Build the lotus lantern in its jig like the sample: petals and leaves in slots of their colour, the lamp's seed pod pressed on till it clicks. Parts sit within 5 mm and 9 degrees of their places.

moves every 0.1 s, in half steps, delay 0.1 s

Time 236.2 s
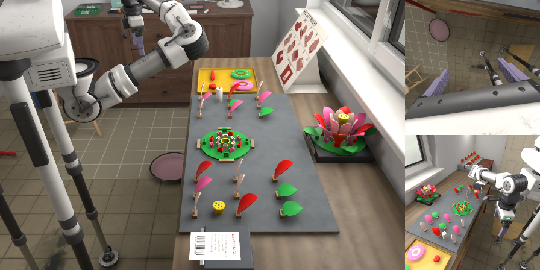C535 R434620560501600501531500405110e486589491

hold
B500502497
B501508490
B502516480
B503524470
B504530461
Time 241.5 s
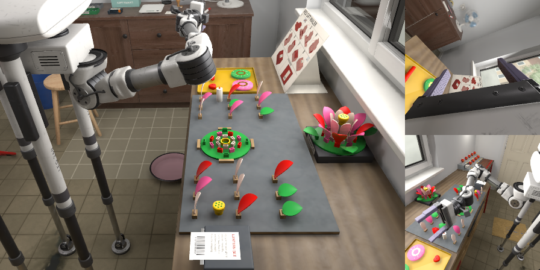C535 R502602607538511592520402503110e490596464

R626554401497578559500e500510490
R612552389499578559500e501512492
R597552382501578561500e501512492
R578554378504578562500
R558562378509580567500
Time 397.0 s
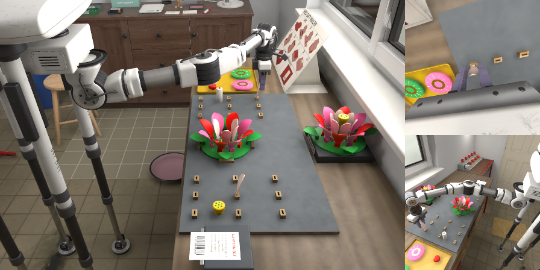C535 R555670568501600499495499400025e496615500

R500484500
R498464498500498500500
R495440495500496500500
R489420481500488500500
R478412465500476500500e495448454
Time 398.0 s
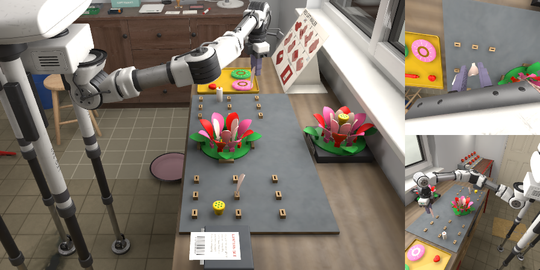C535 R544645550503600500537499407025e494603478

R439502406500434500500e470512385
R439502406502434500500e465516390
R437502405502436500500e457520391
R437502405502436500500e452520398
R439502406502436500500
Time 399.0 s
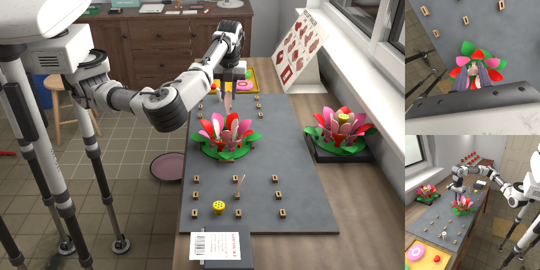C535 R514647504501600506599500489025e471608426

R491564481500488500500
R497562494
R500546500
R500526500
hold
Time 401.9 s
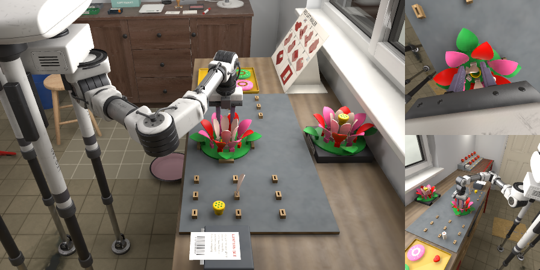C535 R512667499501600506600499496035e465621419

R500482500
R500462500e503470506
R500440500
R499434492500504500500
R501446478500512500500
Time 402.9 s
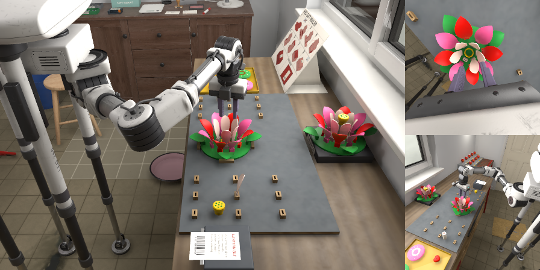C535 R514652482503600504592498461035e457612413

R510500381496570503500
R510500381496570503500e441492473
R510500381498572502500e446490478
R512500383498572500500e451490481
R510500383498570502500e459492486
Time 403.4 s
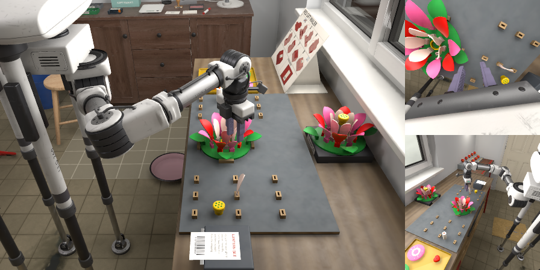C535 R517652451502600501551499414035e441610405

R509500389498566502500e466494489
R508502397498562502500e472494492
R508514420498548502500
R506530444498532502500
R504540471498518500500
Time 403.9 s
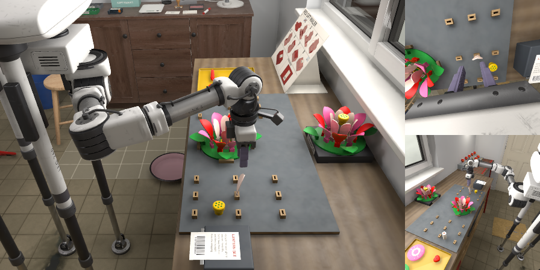C535 R519654426500600499501499400035e433609402

R500538490
R500526498
hold
hold
hold
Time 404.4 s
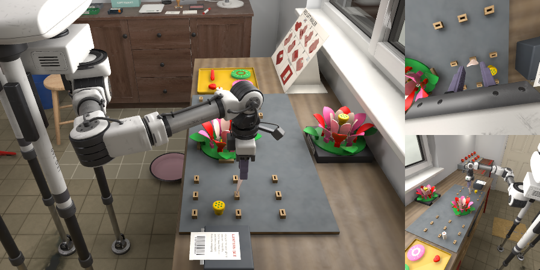C535 R519660424500600498496498400035e432613401

R500504502500500500506
R500510502
R502522502502500502500
R502530502
R502534502e498512498
R500532500
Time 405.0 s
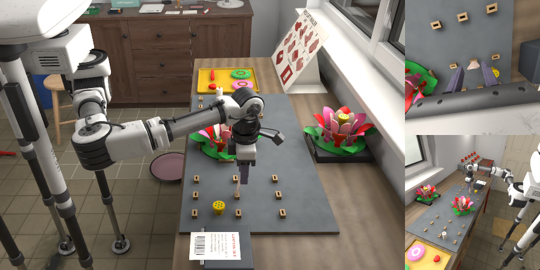C535 R519665424500600499496499400041e433616401

R500524500
R500516500
hold
hold
hold
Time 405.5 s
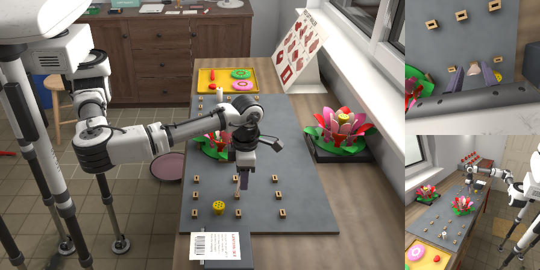C535 R519670424500600499496499400041e432618401

R500500500500500500481
hold
hold
hold
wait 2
R500494500
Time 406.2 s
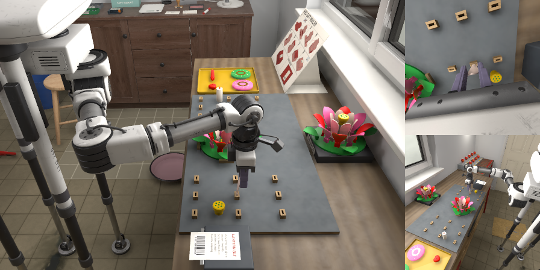C535 R519669424500600499496499400025e432618401

R500484500
R498462502500498500500
R499438504500494500500
R498420510500480500500e503458506
R494410523500458500500e505456507
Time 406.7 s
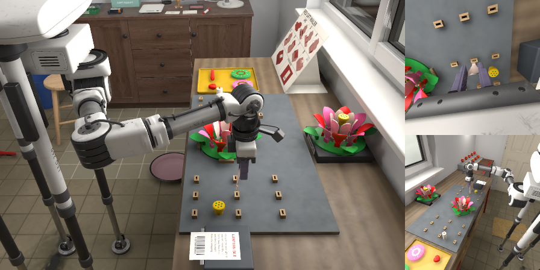C535 R519660425500600499499499400025e433615401

R490416538500434498500e499450508
R486436551502412498500e495448509
R481462560502396498500e497472505
R481484562504390497500e504500501
R482496564504388497500e502496502
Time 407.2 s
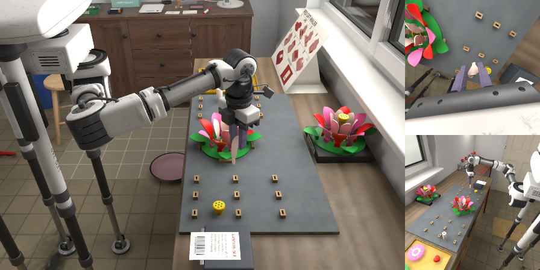C535 R516644436501600500564499424025e432603403

R482500564502388500500e507494503
R480500564502388500500e517508503
R479502562502388500500e515498506
R479502560504388499500e515492508
R479500562502388502500e524498508
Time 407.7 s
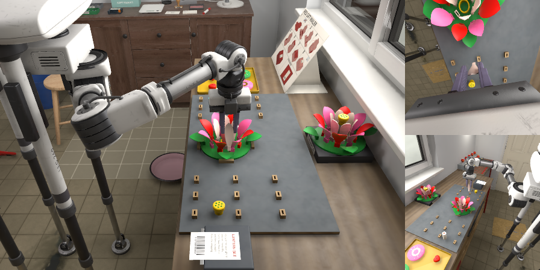C535 R511644452499600503599500513025e435604404

R479500562502388502500e524486512
R481500562502388502500e526490512
R479498560502390502500e531490515
R479500560502390502500e531486517
R481500560500390502500e535490519
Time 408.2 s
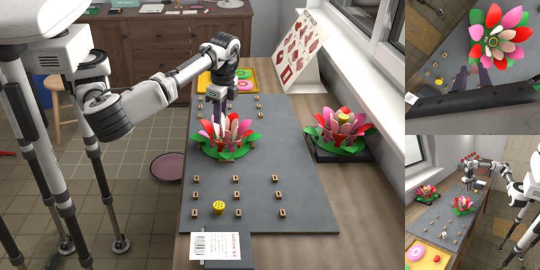C535 R505644468494600501544501590025e442601407

R481500560500390500500e536486523
R484502553500400500500e530482522
R486504541500420500500e525492516
R490516528500446502500
R496534515500470502500
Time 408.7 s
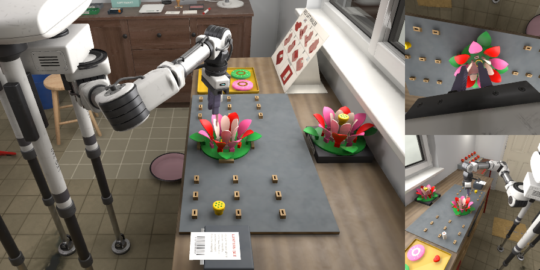C535 R501644481494600495462502592025e450597412

R499554506500488500500
R500570502e503530493
R500566500
R500548498
R500526498
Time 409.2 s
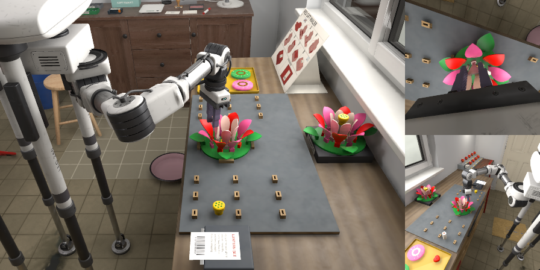C535 R501659483494600495453502588025e452605412

R500510500
hold
hold
R504502501
R509506503500498498500
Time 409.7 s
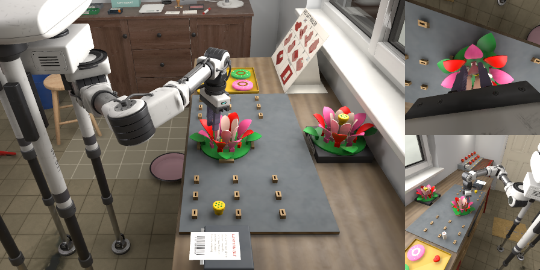C535 R501661483494600495454502589025e452607411

R510508502
R508508501500500498500
R504508501
R500508502
R500510500
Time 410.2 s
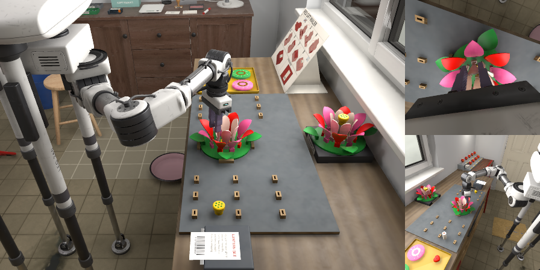C535 R502663483496600495453503588025e453608412

R502512500
R502514500
R500516500
R500512500
R500508500
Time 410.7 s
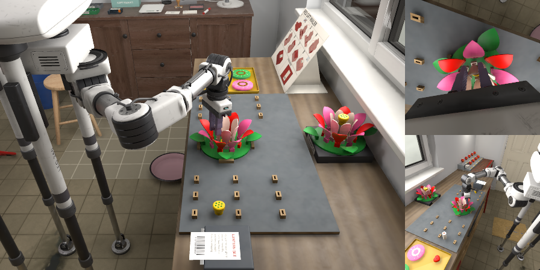C535 R502666483496600495453503588025e454610411

hold
hold
hold
R500500500500500500510
hold
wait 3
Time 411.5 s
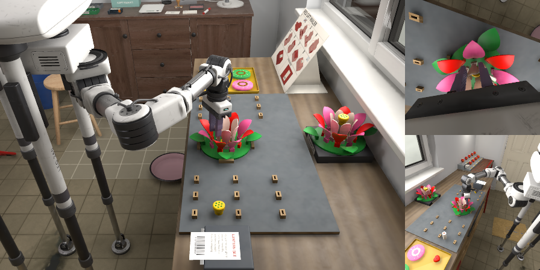C535 R503667483496600495453503588035e454610411

hold
R500494500e498490500
R500482500e496486499
R500464500e496480501
R500448500e496474503
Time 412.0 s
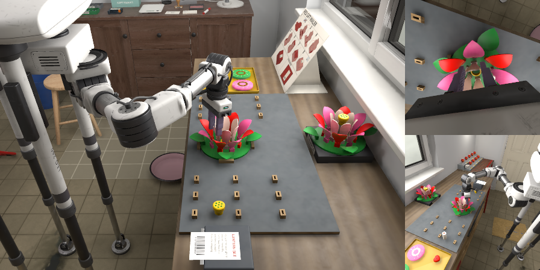C535 R503665483496600495453503588035e454609412

R499446506500504500500e501470508
R500456516500514500500
R504474536500536500500
R507490558502562500500e533472531
R508498580502584500500e545466544
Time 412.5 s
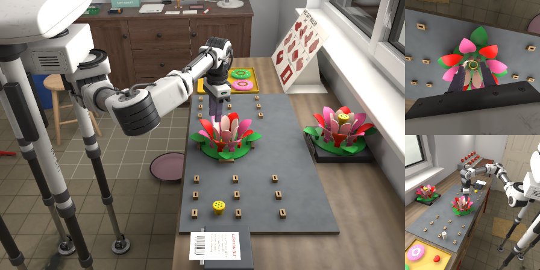C535 R503654488495600496469503595035e455602414

R509500596502600500500e551460555
R510500604500608500500e555456564
R512500605500612498500e557470568
R512500605500612498500e559490568
R512500605500614498500e565518569
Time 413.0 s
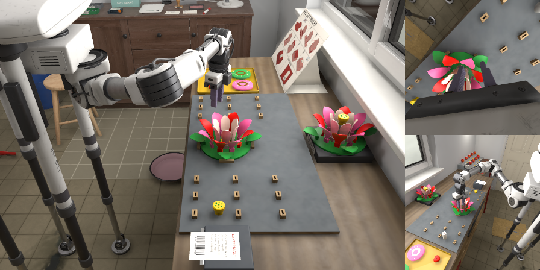C535 R505654513496600501556502583035e468593429

R512500605500614498500e561508578
R512500605498612498500e558508584
R512500603498612498500e550498589
R510500604498612500500e549510594
R510500602498612500500e540500599
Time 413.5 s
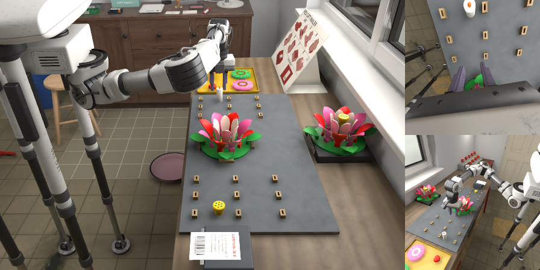C535 R509654540500600501600500498035e484595449

R510500604496612501500e533494606
R511498597496606501500e528504599
R509498586498594500500e522512588
R506510564498574500500e512508565
R505520542500548500500
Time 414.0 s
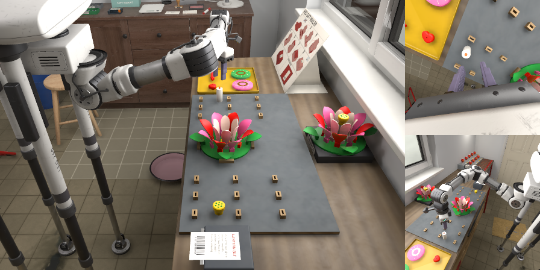C535 R511654565500600498560498420035e492596475

R501528522500524500500
R501530506
R500522500
R500512500
R500504500
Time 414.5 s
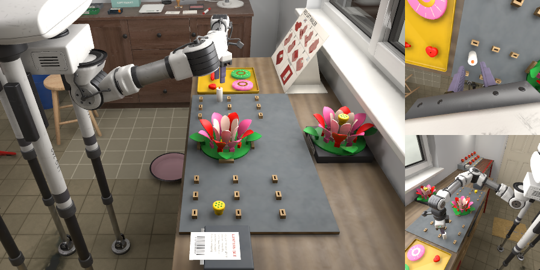C535 R511660569500600498546498411035e493598481

hold
hold
R500504500500500500515
R500514500
R502528498
R502538498502500498500
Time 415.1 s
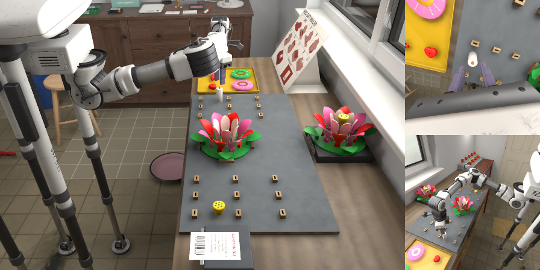C535 R511663569500600498547498412036e494599481

R502542500e504514497
R500542500e504514499
R500532500e502510502
R500522500e502510502
hold
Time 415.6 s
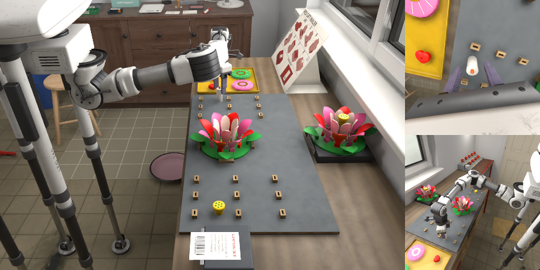C535 R511672568501600499547498412050e495603480

hold
hold
R500500500500502500472
hold
R500500500500500500500
hold
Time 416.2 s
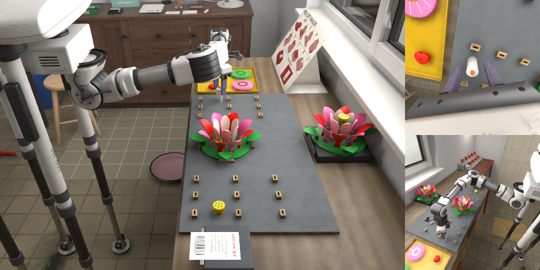C535 R511673568501600499546498411045e495604480

hold
hold
R500498500
R500490500
R500476498
R499454494
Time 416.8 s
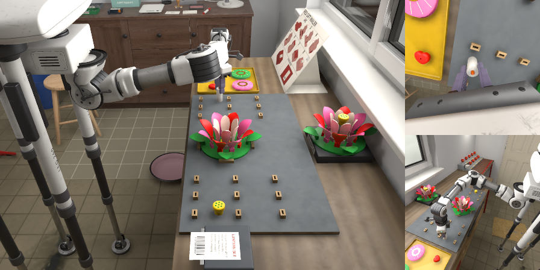C535 R511672568501600499546498411025e495603480

R500434486
R501414467e483454470
R500406445e478450451
R498416423e473456429
R499438405e477488415
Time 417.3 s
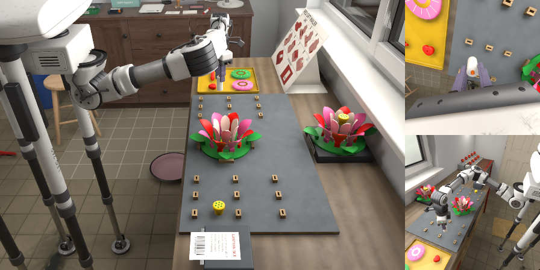C535 R512654562501600499546498411025e491595474

R502462394e477514404
R501482391e473520403
R501494391e463512403
R499498391e457510407
R499500393500498502500e454514412
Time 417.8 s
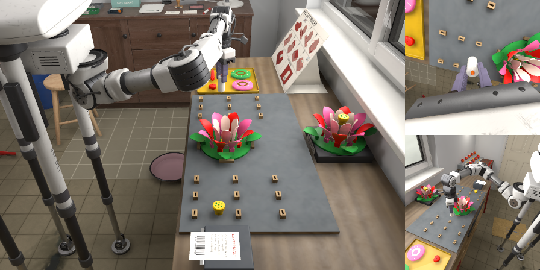C535 R512645536501600499546499411025e484595450

R501502392e448512415
R501502391e439498420
R501500391e434494425
R500500395e435500433
R499502403
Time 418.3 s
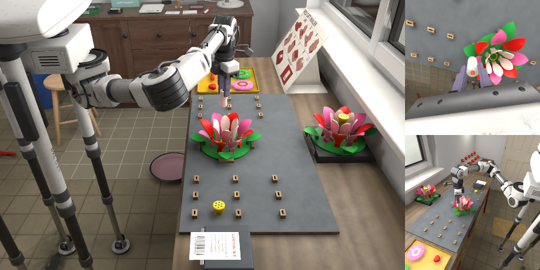C535 R512645508501600500547499412025e470596428

R500508419
R501520439
R503542465
R501562484e492526485
R501574496e498530490
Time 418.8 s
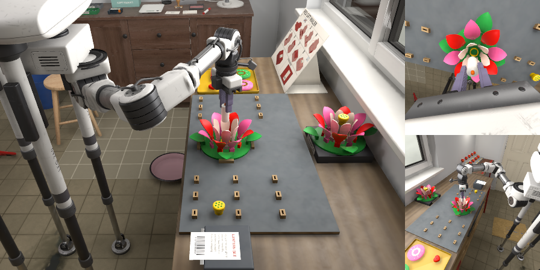C535 R512649489500600499547499412025e459602417

R500572498e501532492
R500556500e501526494
R500534500
R500516500
hold
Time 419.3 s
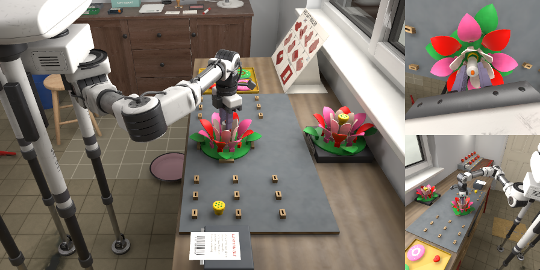C535 R512665488500600499547499412025e459608415

hold
hold
R500504498498500498500
R500510498
R500514498
R500512500
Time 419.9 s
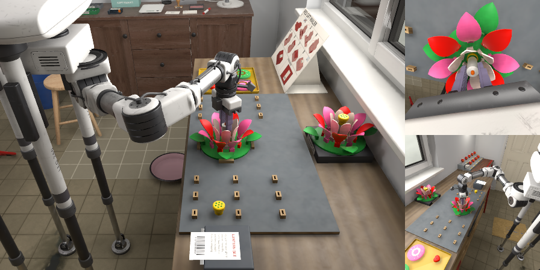C535 R512666488501600498547498412025e459609415

R500512500
R500512500
R500510500
R500508500
R500508500
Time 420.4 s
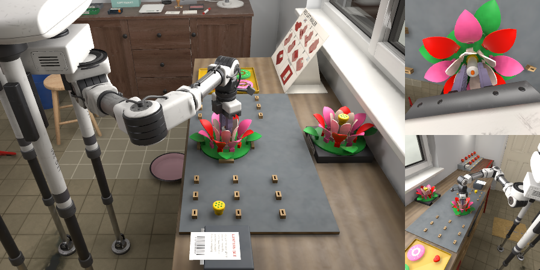C535 R512669488501600498547498412025e459610415

hold
R500504500
hold
hold
hold
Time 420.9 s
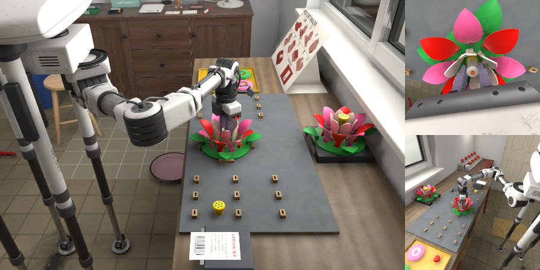C535 R512671488501600498547498412025e459611415

R500500500500500500508
hold
hold
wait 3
R500494500
R500482500
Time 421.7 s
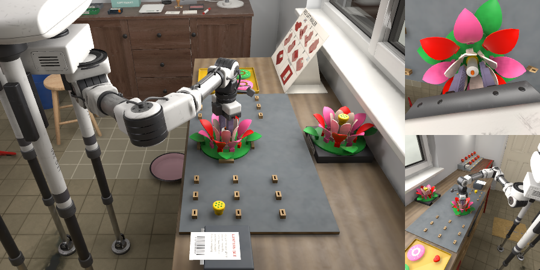C535 R512671488501600498547498412033e459611415

R500462500
R500442500e497468505
R500438498e497466507
R499448496e494472503
R498468486
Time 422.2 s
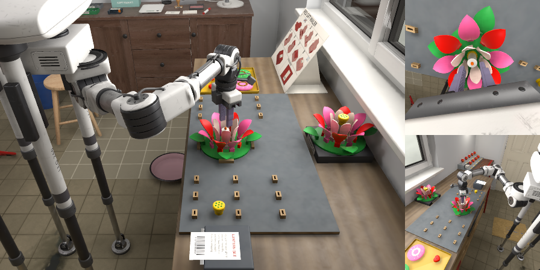C535 R512659488501600498547498412033e459606416

R497486468
R493498442
R489500417e440506463
R486500397
R486500387
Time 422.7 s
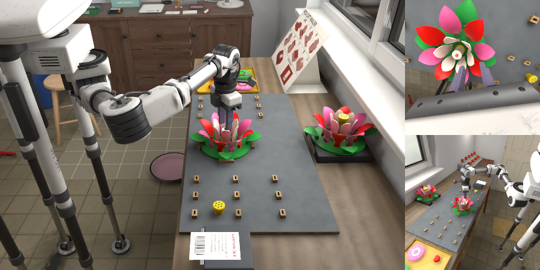C535 R510656474501600498547498412033e450605410

R486502385e419512464
R486500385
R484500385
R486500385e434516480
R486500385e439508485
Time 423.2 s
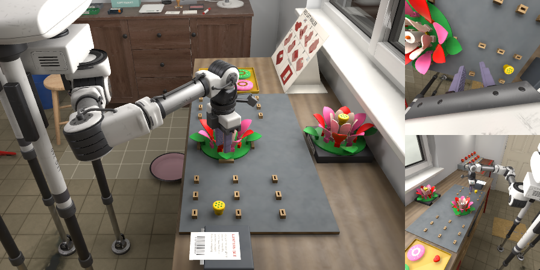C535 R507656445500600499547499412033e430609401

R486500385e444506489
R485504389e450508492
R486508397e461510494
R489522415e469516495
R492540436e477522495
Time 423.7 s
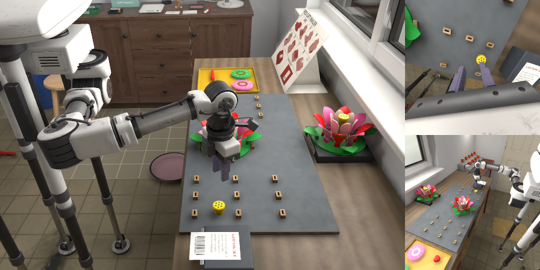C535 R503657417500600499547499412033e416612398

R496550462500502500500e485526496
R500542484e491522497
R499526496
hold
hold
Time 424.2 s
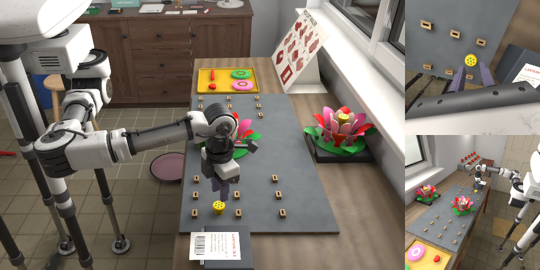C535 R502667410500600499546499411033e413617398

hold
R500506502500500498525
R500516502
R496532503500500500500
R495544505
R497550505
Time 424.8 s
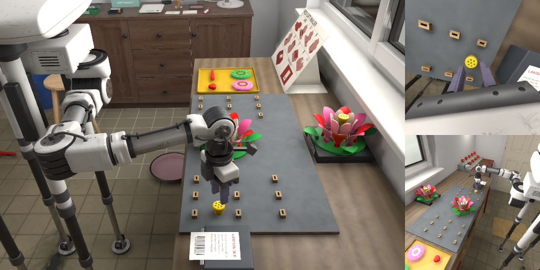C535 R502670410501600499546498411042e412619397

R500548500e502520500
R500536500e500508500
R500522500e500504498
R500510500e500504502
Re500502500
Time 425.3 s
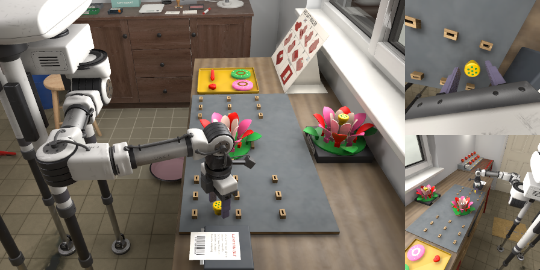C535 R502680411500600499546499411058e412623397

hold
hold
R500500500498500500460
R500500500498500500460
R500500500500500500460
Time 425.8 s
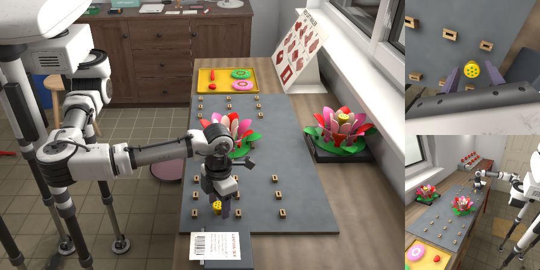C535 R502681411500600498546498411058e412624397

hold
R500500500500500500460
R500500500500500500465
R500498500
R500490500
